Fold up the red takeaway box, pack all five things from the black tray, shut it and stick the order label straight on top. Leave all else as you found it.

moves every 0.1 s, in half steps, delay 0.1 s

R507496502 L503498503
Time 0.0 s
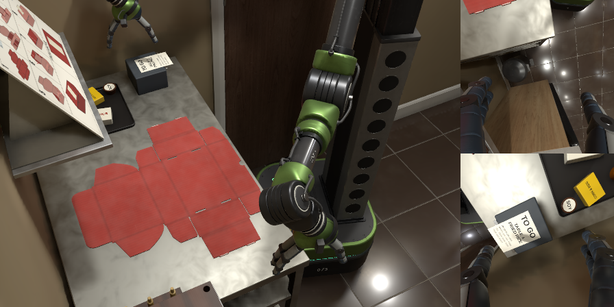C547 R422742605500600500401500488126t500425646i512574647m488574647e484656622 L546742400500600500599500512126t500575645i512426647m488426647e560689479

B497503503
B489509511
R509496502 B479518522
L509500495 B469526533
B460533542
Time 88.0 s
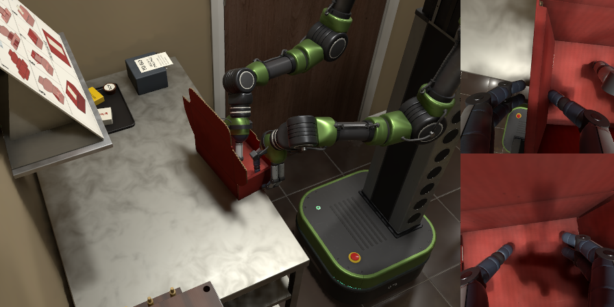C547 R497780511462591483449495586072t500455645i512544646m488544646e578731588 L526778488477596487444499583032t500524644i512475646m488475646e631734502

L503500497500498515500t500494499m500504499
L503500497500498516500t500493498i500504499m500504499
Rt500496501 L503500495498500517500t500491498i500504499m500504499
Rm500503502 L505500495498500517500t500490497i500504499m500504499
L505500495498500517500t500490497i500504499m500504499
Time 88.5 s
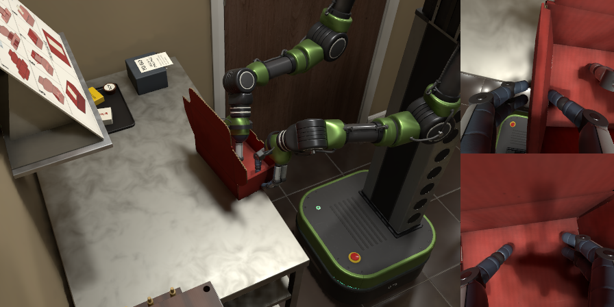C547 R497780511462591483449495586072t500455645i512544646m488543646e578731588 L527778488467593486444492583025t500522644i512480645m488480645e637735504

L505500496500498516500t500489497i500504499m500504499
Rm500504501 L503498495502498514500t500488497i500504500m500504500
L503498495505500509500t500487496i500504499m500504499
L503498495506500507500t500486495i500504499m500505499
L503498495508500506500t500484495i500505499m500506499
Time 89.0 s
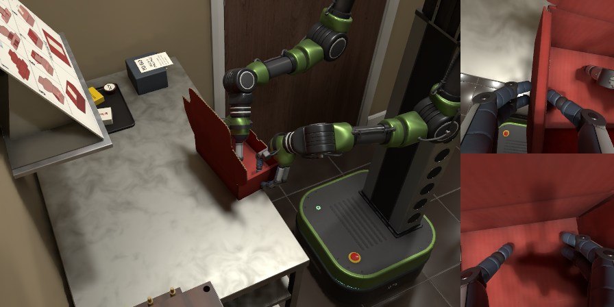C547 R497780511462591483449495586072t500454646i512544646m488543647e578731588 L527778488458590487445486582021t500521645i512484644m488483645e642736505

Rm500505500 L503498495508500506500t500484494m500507498
Rt500497500 L503498495508500506500t500483494i500506499m500507498
L503498495508500506500t500482493i500507498m500509497
Rm500505501 L503498495508500506500t500481493
L501496496508500506500t500480492i500507497m500510497
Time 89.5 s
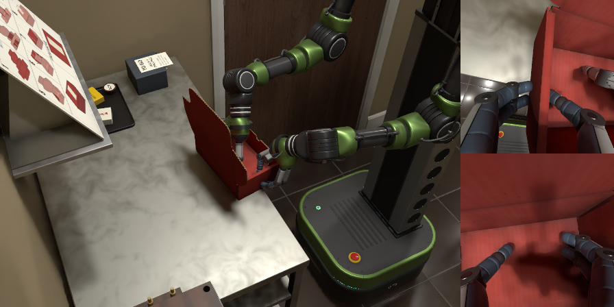C547 R497780511462591483449495586072t500455645i512544646m488544646e578731588 L527778488454589492446479581019t500521645i512486644m488484644e644736505

L501496496508500506500t500479492i500508497m500510497
Lt500480491i500509497m500512496
Lt500481492i500510497m500513496
Lt500482491i500511496m500514495
Lt500486494i500512496m500515495
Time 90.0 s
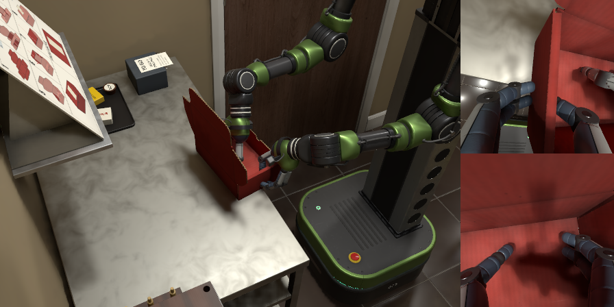C547 R497780511462591483449495586072t500455645i512544646m488544647e578731588 L527778487452588496446475581005t500510642i512489644m488487644e644736505

hold
Lm500515494
Rt500495501 Lt500484493i500512495m500516494
L499496502498500499500
L499498502493500496500
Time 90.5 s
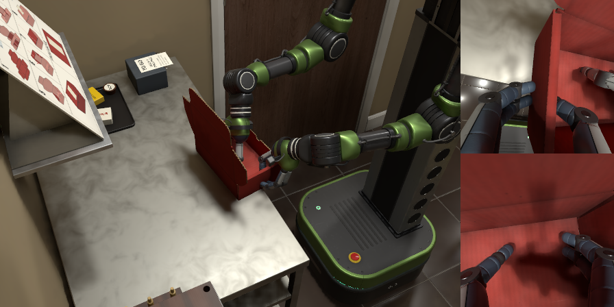C547 R497780511462591483449495586071t500456645i512544646m488544647e578731588 L527778487452588496446475581005t500510643i512490644m488487645e644736505

L499498502488500493500
L499498502487500489500
L499500502485500490500i500513494m500517493
Rt500494500m500504501 L499500502485500490500t500487494i500512495m500515494
L499500504485500490500t500485493i500514494m500517493
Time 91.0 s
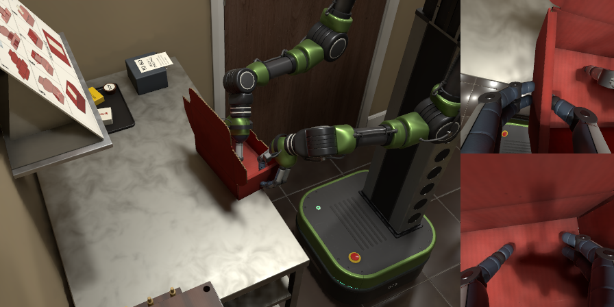C547 R497780511462591483449495586071t500456646i512544646m488544647e578731588 L527778487457590488445485582004t500510643i512489645m488488645e643736505

L497500505485500490500t500487494i500512495m500514494
L499504502487500491500t500486493i500513494m500515493
L499510502i500515493m500516492
L500516500
L501522502
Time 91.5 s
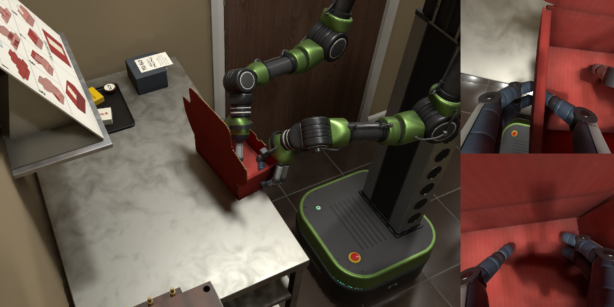C547 R497780511462591483449495586072t500455646i512544646m488544647e578731588 L527778488463590479445496583004t500509643i512489645m488488645e641736505

L501528502
L501534502
L501528502t500484492i500512495m500513495
Rm500504500 L501512502
Rt500494500 L500504500
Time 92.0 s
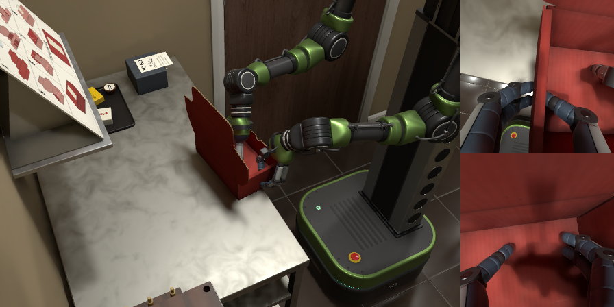C547 R497780511461591483450494586072t500455646i512544646m488544647e578731588 L527779488462590478445496583003t500509642i512489644m488488644e641736505

hold
R503520503504500499500
hold
hold
hold
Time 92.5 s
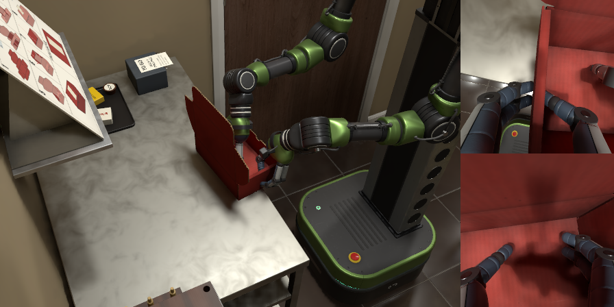C547 R497780511461591483449495586072t500455645i512544646m488544646e578731588 L527779488463590479445497583004t500509642i512488644m488488644e641736505

R507484504m500505500
R512446507
R514408513500498500500m500502500
R515386523t500503500m500497500
R514382542496496499500t500505500 L505506503
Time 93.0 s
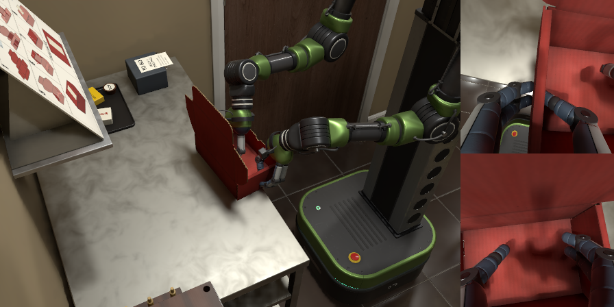C547 R499770513462591483449495586079t500450646i512544646m488548646e579732589 L527779488463590479445497583004t500509642i512488644m488488644e641736505

R506384559495496497500t500503500i500496500m500496500 L502506499
R490390575495494497500t500510500i500488500m500489500 L485506492
R476400587495496497500t500512500i500488500m500488500 L466506482502504499500
R461406594495496497500t500512500i500494500m500488500 L450504476502506501500
R459418592t500505500i500495500m500495500 L445504472502506501500
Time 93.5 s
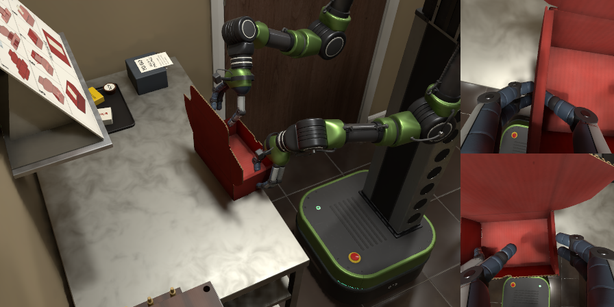C547 R498746527464591478446499584056t500462646i512534646m488536647e577732592 L523779486463590480446496584004t500509642i512489644m488488645e638736504

R468442565498498499500t500505500m500496500 L445504472502506501500
R485470535t500505499i500496500m500497500 L445504472502506501500
Rt500503500i500498500m500498500 L446502471502506501500
Rt500505499i500496499m500496499 L446502471502506501500
Rt500500501i500500501m500499500 L446502471502506501500
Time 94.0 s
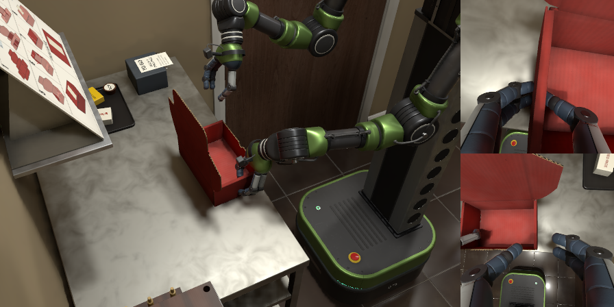C547 R493737537465590476445501583044t500469645i512530646m488530647e572730594 L510778480461590483450495586004t500509642i512489644m488488645e625733500

Rt500499500i500501500 L447502473502506501500
L464500481
Rm500501500 L481498491t500487494i500510496m500512495
L498496499t500490496i500507498m500510497
L500494500t500493498i500505499m500506498
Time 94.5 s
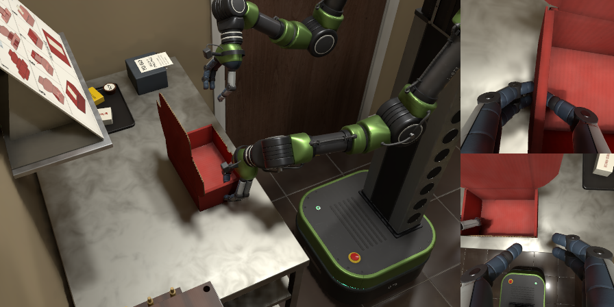C547 R492737537465591476445500584044t500469645i512530646m488530647e571730594 L502778476460590485452494588004t500509642i512489644m488488645e615729496

L501492502t500497499i500502499m500502499
L501490502t500500499i500500499m500500499
L501490502t500501499i500499499m500499499
L501486502t500499499i500501500m500501500
L502462499t500500499i500499500m500499500
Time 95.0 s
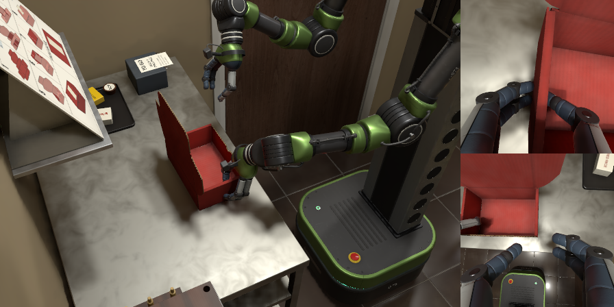C547 R492737537465591476445500584044t500469645i512530646m488530647e572730594 L501777476460590485452493588008t500512643i512487644m488486645e615729496

L502434499t500507500i500494500m500494500
L502412499t500512502i500490501m500490501
L506406498i500493501m500492501
L525410487498502499500t500513502i500488501m500489501
L549418474495506495500i500491501m500492501
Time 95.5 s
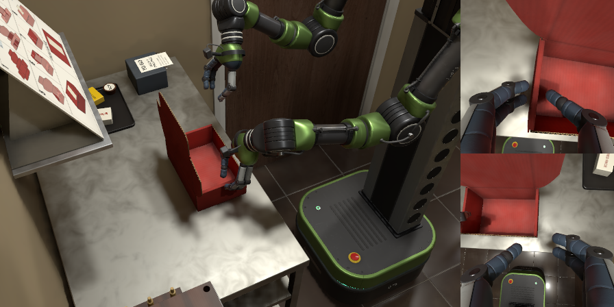C547 R492737537465591476445500584044t500469645i512530646m488530647e572730594 L502762476459590485452493588027t500522644i512479645m488477646e614728495

L570426462492508494500t500507501
L578434458490508494500
L559456467493506496500
L533478483
hold
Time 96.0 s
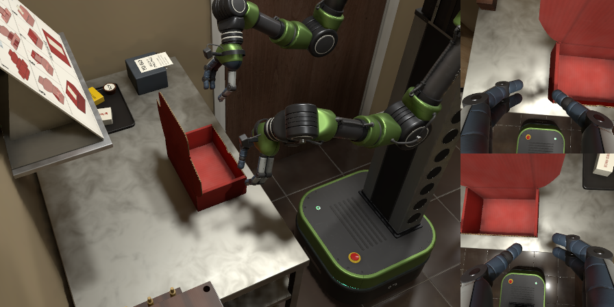C547 R493737537465591476445500584044t500469645i512530646m488530647e572730594 L515748468461590482457499590043t500531646i512471646m488470647e618730494

hold
hold
hold
hold
R504498501 L504498501
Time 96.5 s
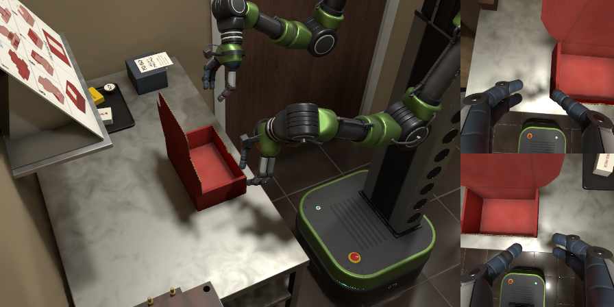C547 R492737537465591476445500584044t500469645i512530646m488530647e572730594 L515748468462591482457500590043t500531646i512471646m488470647e618730494

R504498501 L507498502
hold
hold
R502498499
hold
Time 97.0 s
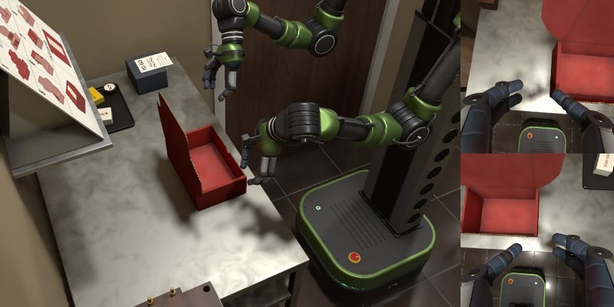C547 R493737537465591476445500584044t500469645i512530646m488530647e572730594 L516747468462591482457500590043t500531646i512471646m488470647e618730494

hold
L528534511502500493500
R502498501 L553568521506498486500
L574596529509498479500
L579598530509498479500
